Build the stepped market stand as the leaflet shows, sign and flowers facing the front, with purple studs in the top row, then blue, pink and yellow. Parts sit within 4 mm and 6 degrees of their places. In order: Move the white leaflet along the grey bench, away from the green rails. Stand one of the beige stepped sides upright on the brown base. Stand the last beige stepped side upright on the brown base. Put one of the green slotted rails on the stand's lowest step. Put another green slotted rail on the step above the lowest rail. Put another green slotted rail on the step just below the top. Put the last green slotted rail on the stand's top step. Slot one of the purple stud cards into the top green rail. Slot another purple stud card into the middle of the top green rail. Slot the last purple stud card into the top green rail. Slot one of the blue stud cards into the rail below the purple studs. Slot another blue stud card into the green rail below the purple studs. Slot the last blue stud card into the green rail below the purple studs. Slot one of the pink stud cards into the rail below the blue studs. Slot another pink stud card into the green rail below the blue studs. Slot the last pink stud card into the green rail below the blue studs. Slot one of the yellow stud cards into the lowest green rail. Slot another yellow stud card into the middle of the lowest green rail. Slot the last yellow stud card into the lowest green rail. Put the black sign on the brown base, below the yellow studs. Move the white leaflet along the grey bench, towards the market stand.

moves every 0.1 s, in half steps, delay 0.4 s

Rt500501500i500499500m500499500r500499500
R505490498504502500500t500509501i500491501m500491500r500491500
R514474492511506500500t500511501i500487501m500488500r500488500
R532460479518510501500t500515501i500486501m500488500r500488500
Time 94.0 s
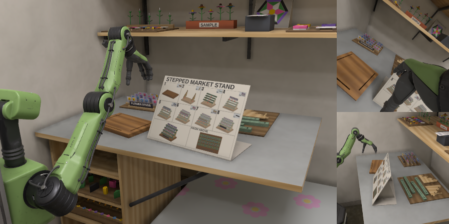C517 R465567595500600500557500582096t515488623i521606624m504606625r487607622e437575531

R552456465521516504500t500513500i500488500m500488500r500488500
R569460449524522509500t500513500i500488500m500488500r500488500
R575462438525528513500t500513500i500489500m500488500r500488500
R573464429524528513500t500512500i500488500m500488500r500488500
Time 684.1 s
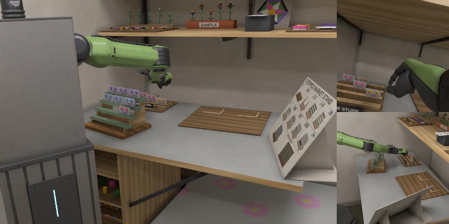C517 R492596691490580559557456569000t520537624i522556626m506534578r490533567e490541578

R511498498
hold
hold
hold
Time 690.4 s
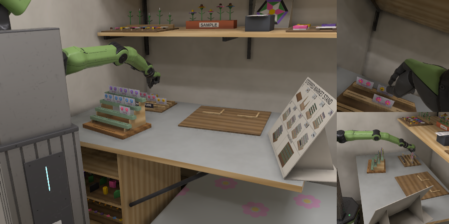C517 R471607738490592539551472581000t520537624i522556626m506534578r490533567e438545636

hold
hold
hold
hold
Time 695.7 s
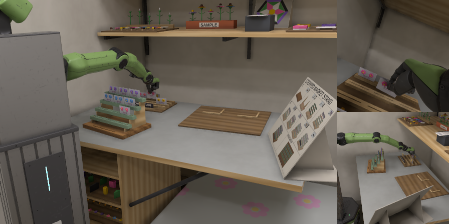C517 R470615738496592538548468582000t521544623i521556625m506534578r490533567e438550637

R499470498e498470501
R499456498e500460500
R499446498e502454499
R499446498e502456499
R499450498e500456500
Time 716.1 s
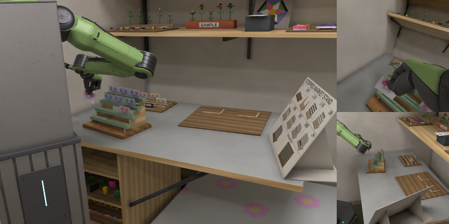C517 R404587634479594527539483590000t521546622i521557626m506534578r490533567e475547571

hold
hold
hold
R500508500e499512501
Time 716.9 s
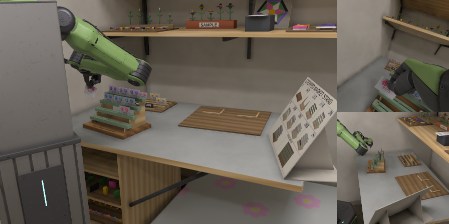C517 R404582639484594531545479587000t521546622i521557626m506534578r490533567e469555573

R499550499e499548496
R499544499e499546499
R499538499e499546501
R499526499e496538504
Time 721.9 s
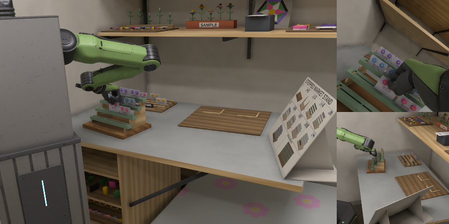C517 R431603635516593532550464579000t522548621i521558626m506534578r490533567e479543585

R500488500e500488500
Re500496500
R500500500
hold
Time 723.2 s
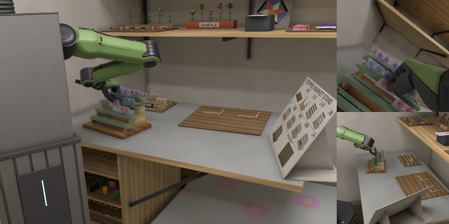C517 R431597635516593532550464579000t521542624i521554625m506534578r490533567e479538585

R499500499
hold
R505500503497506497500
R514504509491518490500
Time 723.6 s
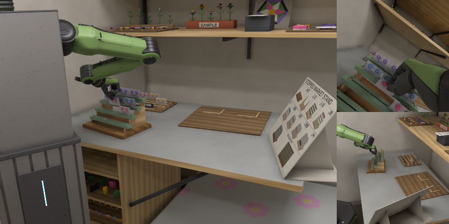C517 R431595635516593532550464579000t521542624i521554625m506534578r490533567e479535585

R507512507481522490500
R487520501475516496500
R480518496477508499500
R487508498
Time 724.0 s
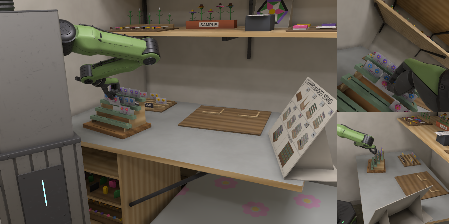C517 R432595635518593531551464578000t521542624i521554625m506534578r490533567e479538583

hold
hold
hold
hold
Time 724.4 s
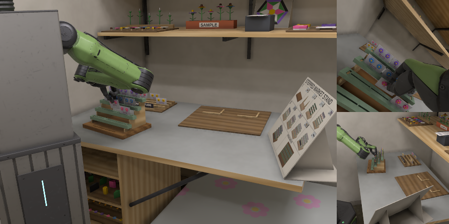C517 R430599635524596513560475576000t521542624i521554625m506534578r490533567e470565575

R499496499
R499486499e500488500
R500472500e500474500
R500460500e499462501
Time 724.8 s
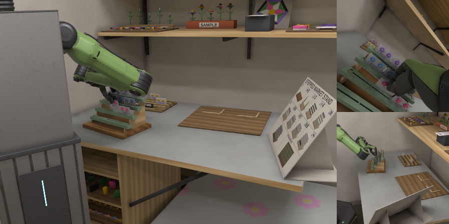C517 R430599635524596512560476576000t521542624i521554625m506534578r490533567e469566575

R500450500e498458504
R500448500e498456504
R501450499e500454503
R503454500e501456501
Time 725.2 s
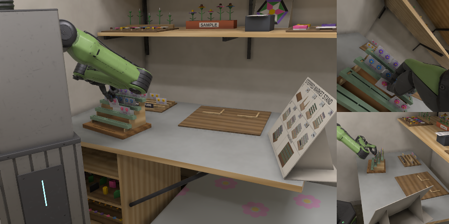C517 R430596635525596512560475576000t521542624i521554625m506534578r490533567e469563576

R503456500e500456500
R500456500e500456500
R500454500e500456500
R500456500e500456500
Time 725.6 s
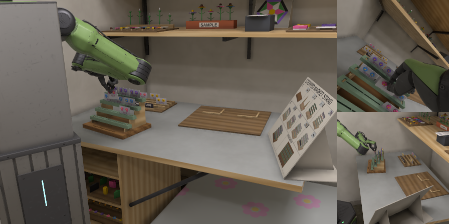C517 R430585635525596512560475576000t521542624i521554625m506534578r490533567e469553576

R501458499e501456499
R501468499e502458496
R500480500e502474496
R500494500e499492499
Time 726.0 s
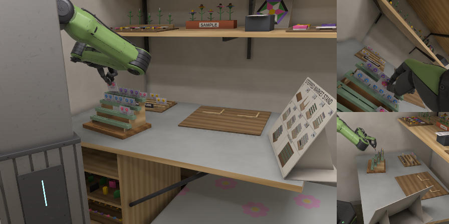C517 R430575635525596512560475576000t521542624i521554625m506534578r490533567e469543576

hold
hold
hold
hold
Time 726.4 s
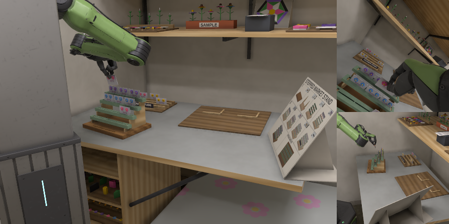C517 R430568635525596512560475576000t521542624i521554625m506534578r490533567e469535575

R500516503497500503500
R500534506496500504500
R501540507494498505500
R500540506494498505500
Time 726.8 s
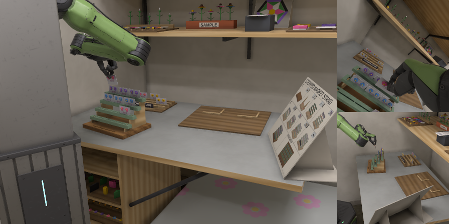C517 R430568635525596512560475576000t521542624i521554625m506534578r490533567e469535575

R501540504495500507500
R500540503495500507500
R501540501495500507500
R501540501497500505500
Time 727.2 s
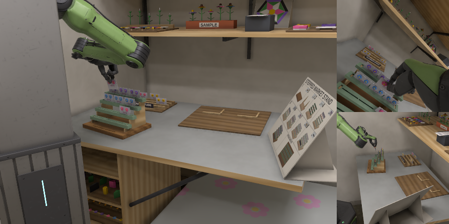C517 R430575636522597509560480578000t521542624i521554625m506534578r490533567e468537573

R501540501494500505500
R501540499494500505500
R501540499497500505500
R503540497497498505500
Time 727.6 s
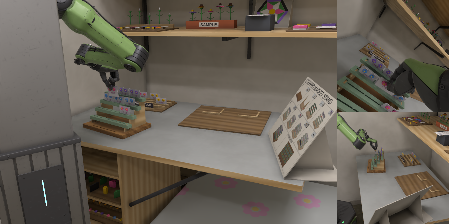C517 R430585636518598505561485578000t521542624i521554625m506534578r490533567e467540570

R502540496497500505500
R503538495497500505500
R502522496497500503500
hold
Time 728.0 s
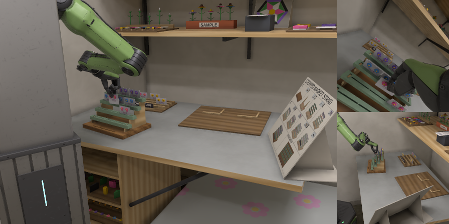C517 R431594636514599502561490579000t521542624i521554625m506534578r490533567e466543567

R497500500
hold
hold
R500502500
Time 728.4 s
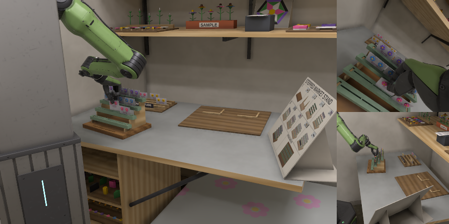C517 R431600635511599499561494579000t521542624i521554625m506534578r490533567e465545564

R500504503500498500500
R499506501
R500506500499500501500
R500506500
R497504500
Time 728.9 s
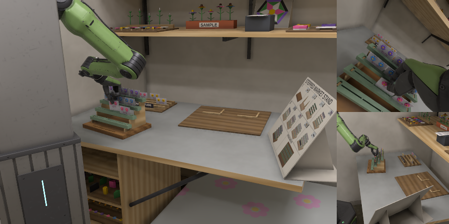C517 R431600635511599499561494579000t521542624i521554625m506534578r490533567e464546564

R496502501
R497502503
R500504500504500504500
R503504497508500509500
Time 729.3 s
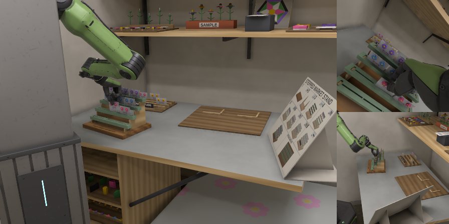C517 R431602636510599499561495579000t521542624i521554625m506534578r490533567e464546564

R507504496510500508500
R508502500507500505500
hold
hold
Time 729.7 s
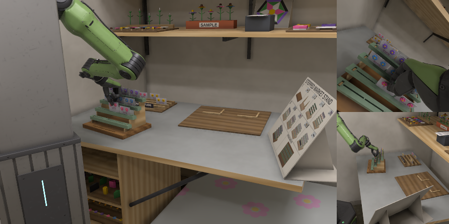C517 R431603636508600501561495579000t521542624i521554625m506534578r490533567e464546564

R500500500
hold
hold
hold
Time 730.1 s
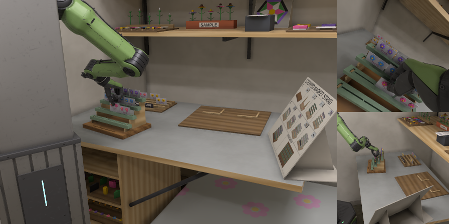C517 R432603636505600505561493579000t521542624i521554625m506534578r490533567e467543563

R499502499
R499510499e501506499
R500514500e501512499
R500508500
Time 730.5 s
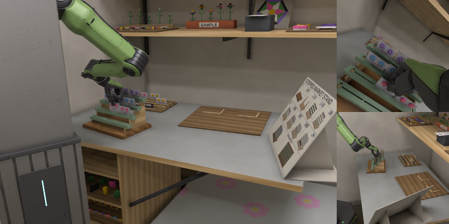C517 R432603636505600505561493579000t521542624i521554625m506534578r490533567e467543563

hold
Rt500508497i499505501
Rt501513495i499507502
Rt501516493i498509502
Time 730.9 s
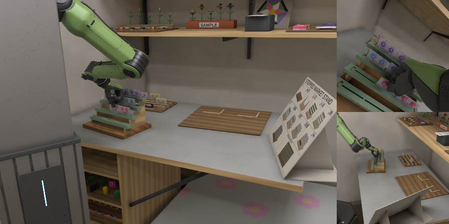C517 R432605636505600504561493579000t521542624i521554625m506534578r490533567e467545563

Rt501514494
Rt502511495i500501501
R501504501500500500500t500505498i501496500
Rt500498501
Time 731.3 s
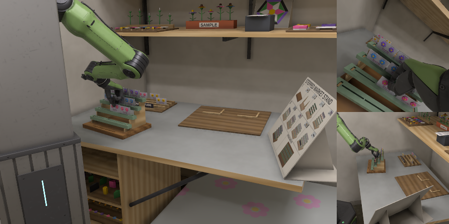C517 R432605636505600504561493579000t521547622i521559626m506534578r490533567e467545563

Rt499491503i501496499
R501502501t499488504
Rt499488503
hold
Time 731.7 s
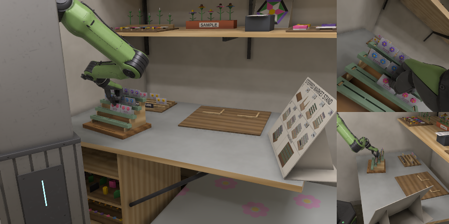C517 R432605636505600505561493579000t521552620i520561627m506534578r490533567e467545562

Rt500500501i500499500
Rt501506499
Rt501508498i501499500
hold
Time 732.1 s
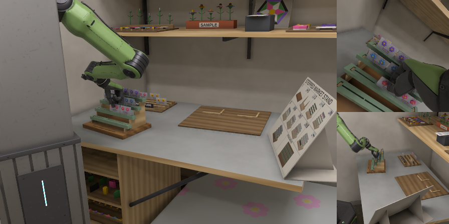C517 R432605636505600505561493579000t520540624i521558626m506534578r490533567e467545562

Rt500505498
Rt501502499i500499500
Rt503490503i499500500
Rt503482504
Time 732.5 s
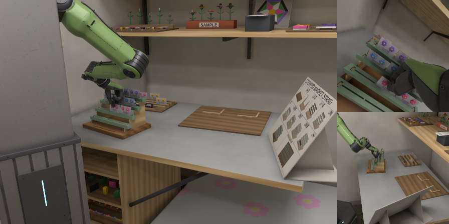C517 R432605636505600504561493579000t521543623i522558626m506534578r490533567e467545562

Rt503476504
Rt499493501i501500500
Rt497505499i501500500
Rt497512498
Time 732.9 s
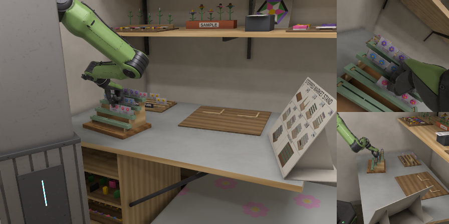C517 R432605636505600504561493579000t522540624i522558626m506534578r490533567e467545562

Rt498509499
Rt499505499
hold
hold
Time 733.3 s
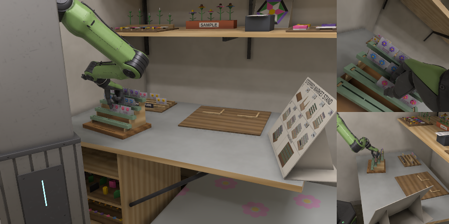C517 R432605636505600504561494579000t522530626i522558626m506534578r490533567e467545562

R500496500501498501500
R499492501503498500500
R503490506
R505492509503500497500
R505494506
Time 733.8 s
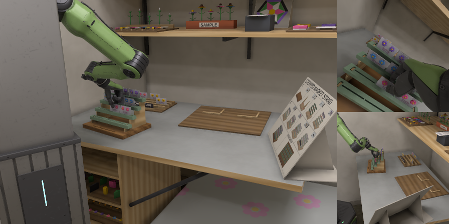C517 R432605636505600504561494579000t521537625i522558626m506534578r490533567e467545562

hold
R497496497
R493494490
R493496490499500501500
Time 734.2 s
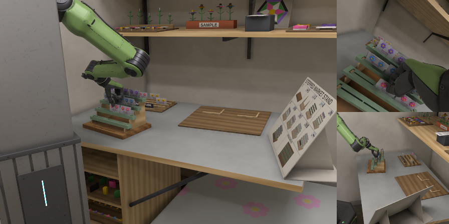C517 R432603637505600506560492579000t521537625i522556626m506534578r490533567e468543563

R495500494
R496500496
R497500497
R497500497
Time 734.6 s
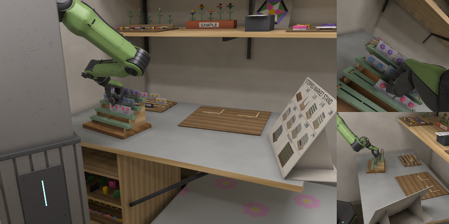C517 R432602636506600506560492579000t521537625i522557626m506534578r490533567e469543563

hold
R499494499
R499486499501500499500
R496478496
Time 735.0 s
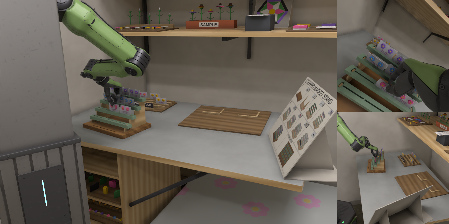C517 R431602635505600506560492579000t521537625i522557626m506534578r490533567e469543563

R493472495503500497500
R493462498504500496500
R490448504506498495500
R485428511509494492500
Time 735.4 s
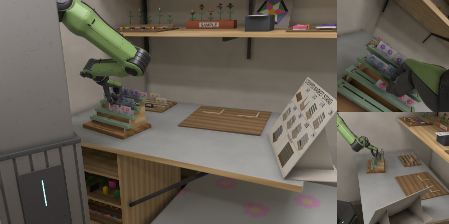C517 R431601635505600506560492579000t521537625i522557626m506534578r490533567e469542563

R479410516511490488500
R476398530514482485500
R476400548518472484500
R489438574519468488500
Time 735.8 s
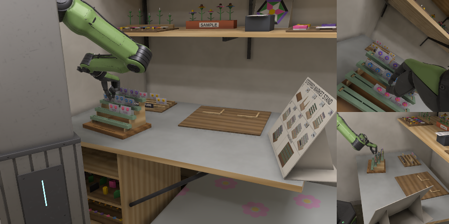C517 R430592635508599510559487579000t521537625i522557626m506534578r490533567e471539566

R506484594517468495500
R532530592512476505500
R557560581506486513500
R579572564500494518500
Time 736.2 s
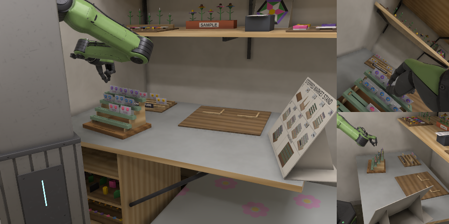C517 R425571642516596522546473585000t521537625i522557626m506534578r490533567e473531576

R594572550497500521500
R604566538495506521500
R610558527493512522500
R618546518493516522500
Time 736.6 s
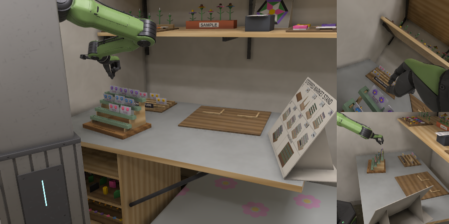C517 R431575661510594533531465588000t521537625i522557626m506534578r490533567e477516583

R624536509492518521500
R627524504492520521500
R623512497493524519500
R604502496495522515500
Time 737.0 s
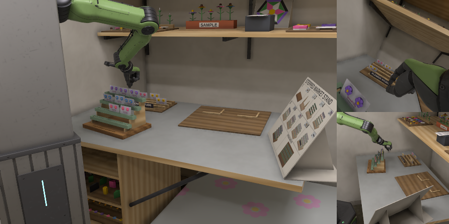C517 R452590670496595530539474588000t521537625i522557626m506534578r490533567e479505586

R577496496495516512500
R550494496497512508500
R530494497498508504500
R514496498
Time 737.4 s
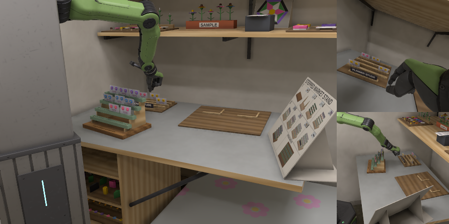C517 R479595671484595527555486582000t521537625i522557626m506534578r490533567e479500588

hold
R500500500
hold
B501500499
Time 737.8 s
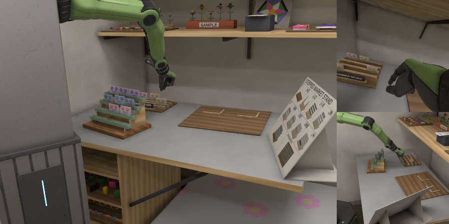C517 R492594671479594526564493577000t521537625i522557626m506534578r490533567e478499589

B505500491
B513500476
R500502500 B522499459
R501502501 B529499445
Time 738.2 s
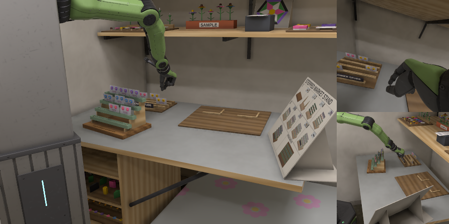C517 R492594671480594526564493577000t521537625i522557626m506534578r490533567e478499589

R501502501500502500500 B533498438
B535498434
R501500498 B534498437
B530498445
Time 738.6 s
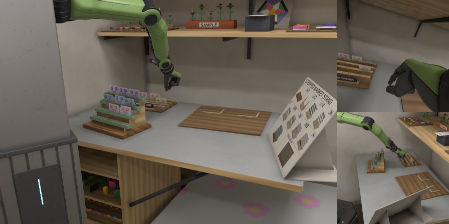C517 R501594667482594528569492572000t521537625i522557626m506534578r490533567e481499587

B523499456
B515499472
R498498499
R496498500 B501500505
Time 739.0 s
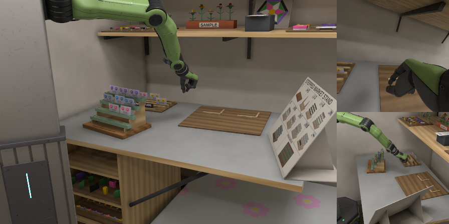C517 R523595654487594531582493557000t521537625i522557626m506534578r490533567e488499579

B500500518
B501500530
R497500505 B502500541
R497500505500498500500 B503500552
